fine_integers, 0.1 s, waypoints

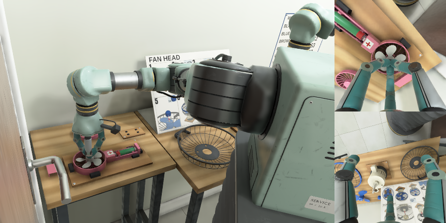R 453 9 251, 0 0 -100, 0 100 0, 142, tips 0 -82 147, 71 41 147, -71 41 147. L 221 556 54, 0 0 -100, -91 -41 1, 0, tips 0 8 145, 8 -4 145, -7 -4 145. Base. Camera -375 237 608, 85 13 -50, 21 -97 10
45289,922,25098,-46,-31391,6,14210,0,-8182,14668,7069,4080,14675,-7069,4079,14675,22115,55563,5430,26312,-17071,-19,36,0,839,14497,757,-389,14498,-667,-373,14491,0,0,0

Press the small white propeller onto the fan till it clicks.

45257,832,25110,-46,-31400,-6,14210,0,-8180,14669,7067,4079,14675,-7068,4079,14675,22107,55454,3967,26298,-17084,7,27,0,986,14618,788,-420,14576,-692,-399,14575,-6,-26,-1
